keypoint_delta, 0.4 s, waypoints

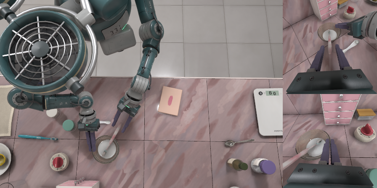R -228 964 -13, 3 57 -82, -99 12 5, 4. L -110 924 78, -40 67 -63, -84 0 54, 38. Camera 1012, -2 97 23, 100 2 0

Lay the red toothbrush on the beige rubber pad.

R500500500495500500504499500 L500503499523500486476500516
